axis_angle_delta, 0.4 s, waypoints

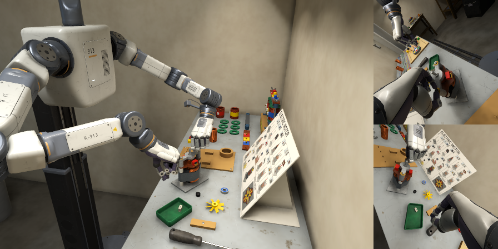R 441 -202 178, -2 -1 -100, 86 50 -2, 0, tips 13 38 123, 19 48 125, 7 44 68, -10 41 61, -21 40 55. L 493 62 132, 5 0 -100, 23 97 1, 0, tips 18 -35 106, 19 -57 108, 6 -44 70, -10 -40 62, -21 -39 56. Base. Camera 668 -846 644, -22 89 -39, 97 24 -1

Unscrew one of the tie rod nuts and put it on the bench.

right position: 0.0 0.0 0.0; thumb: 0.2 0.4 -0.1; index: 0.0 0.2 0.0; middle: 0.0 0.0 0.0; ring: 0.0 0.0 0.0; little: 0.0 0.0 0.0
left position: 0.1 0.4 -0.1; rotation: 0.01 -0.01 1.00 42.3; thumb: 0.0 -0.7 -0.3; index: 0.1 0.9 -0.4; middle: 0.0 0.0 -0.5; ring: 0.0 0.0 -0.4; little: 0.0 0.0 -0.3
base: 0.0 0.0 0.0
